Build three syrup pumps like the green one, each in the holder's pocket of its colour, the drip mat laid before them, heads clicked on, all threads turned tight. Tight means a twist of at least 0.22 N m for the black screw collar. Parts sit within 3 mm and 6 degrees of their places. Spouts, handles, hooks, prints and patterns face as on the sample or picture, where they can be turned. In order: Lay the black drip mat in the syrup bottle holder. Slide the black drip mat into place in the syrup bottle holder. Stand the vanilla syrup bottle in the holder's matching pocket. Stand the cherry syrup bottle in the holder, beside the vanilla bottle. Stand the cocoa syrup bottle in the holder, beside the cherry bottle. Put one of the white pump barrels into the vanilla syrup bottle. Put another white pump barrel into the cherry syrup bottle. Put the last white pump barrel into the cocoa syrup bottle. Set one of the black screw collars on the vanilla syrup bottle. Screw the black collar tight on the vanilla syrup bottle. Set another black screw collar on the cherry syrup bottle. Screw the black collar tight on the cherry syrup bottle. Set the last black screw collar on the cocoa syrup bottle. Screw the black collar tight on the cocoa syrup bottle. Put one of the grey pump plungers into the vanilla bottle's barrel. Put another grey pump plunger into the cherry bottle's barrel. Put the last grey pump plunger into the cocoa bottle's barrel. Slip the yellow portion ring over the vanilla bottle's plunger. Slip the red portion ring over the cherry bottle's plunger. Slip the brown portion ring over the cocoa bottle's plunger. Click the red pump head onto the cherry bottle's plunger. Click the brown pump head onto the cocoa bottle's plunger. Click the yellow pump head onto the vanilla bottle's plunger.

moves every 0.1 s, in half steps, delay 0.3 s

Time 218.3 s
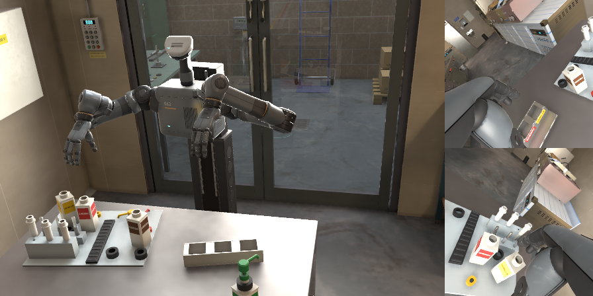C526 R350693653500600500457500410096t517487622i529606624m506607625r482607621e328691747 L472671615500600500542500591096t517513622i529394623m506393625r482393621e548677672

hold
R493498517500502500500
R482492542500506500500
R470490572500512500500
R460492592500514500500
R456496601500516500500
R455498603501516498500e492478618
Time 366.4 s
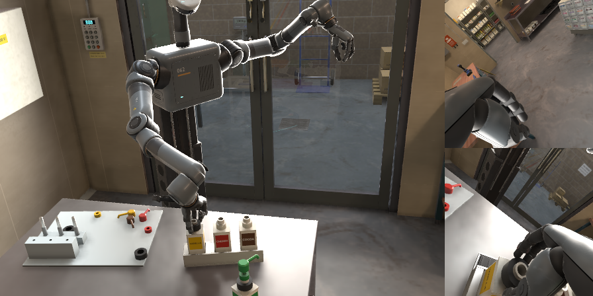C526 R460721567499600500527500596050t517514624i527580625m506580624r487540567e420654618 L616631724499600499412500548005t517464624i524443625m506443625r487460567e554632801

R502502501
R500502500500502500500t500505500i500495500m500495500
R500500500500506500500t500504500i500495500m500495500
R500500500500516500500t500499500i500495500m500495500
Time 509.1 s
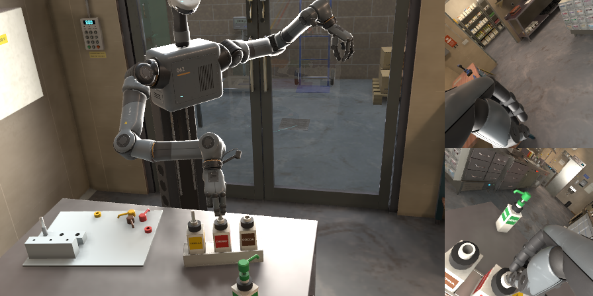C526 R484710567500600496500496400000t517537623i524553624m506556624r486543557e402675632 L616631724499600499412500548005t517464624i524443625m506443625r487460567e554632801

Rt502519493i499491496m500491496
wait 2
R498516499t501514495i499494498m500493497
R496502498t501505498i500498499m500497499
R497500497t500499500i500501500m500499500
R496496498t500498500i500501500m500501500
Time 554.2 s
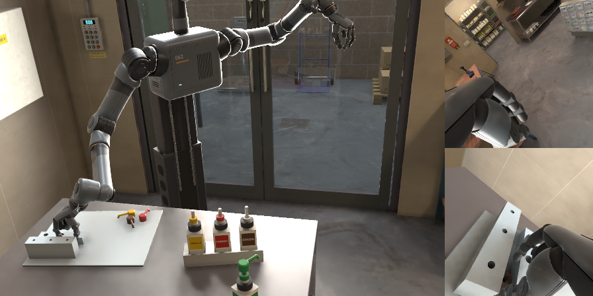C526 R341744595499600501403499525023t516519624i526573625m506544575r487540567e366672675 L616618724499600499412500548005t517464624i524443625m506443625r487460567e554619801

R500522500
R500526500
R500526500
R500524500
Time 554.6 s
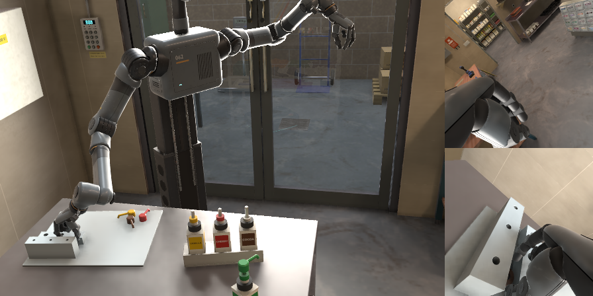C526 R341747595500600505403498525023t516519624i526573625m506544575r487540567e368672672 L616618724499600499412500548005t517464624i524443625m506443625r487460567e554619801

R500516500
hold
hold
Rt501503500i500497500
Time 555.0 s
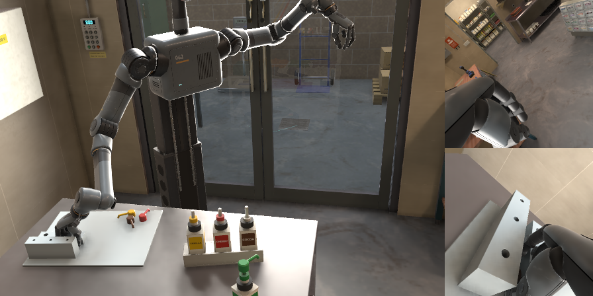C526 R341753595499600505403498525023t516519624i526573625m506544575r487540567e370673671 L616618724499600499412500548005t517464624i524443625m506443625r487460567e554619801

Rt500505500i499495500
hold
Rt500504500i499494500
Rt500504500i499494500
Rt500504500i499494500
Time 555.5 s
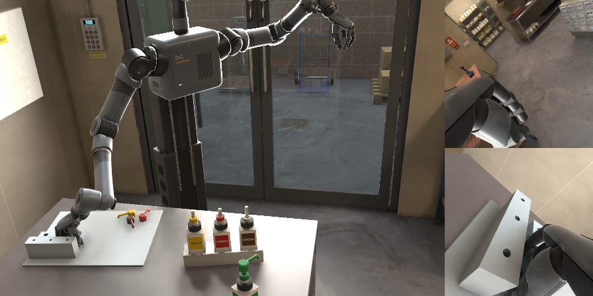C526 R341753595499600505403498525019t517522624i526571625m506544575r487540567e370673671 L616618724499600499412500548005t517464624i524443625m506443625r487460567e554619801

Rt500504500i499493499
Rt500504500i499492499
Rt500502499i499494498
Rt501507498i499491497m500500498r500500498
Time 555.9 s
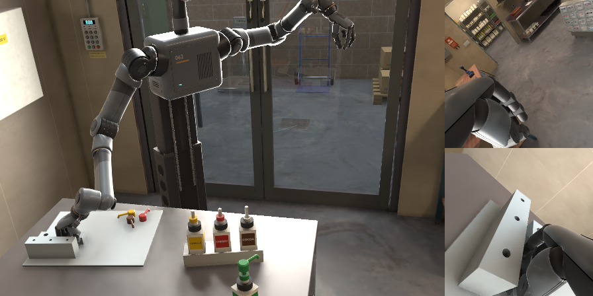C526 R341753595499600505403498525013t517526624i525567626m506544575r487540567e370673671 L616618724499600499412500548005t517464624i524443625m506443625r487460567e554619800

Rt501511497i499487496m500500497r500500497
Rt502513497m500500497
R500498500m500500497r500500497
R500480500m500500497r500500497
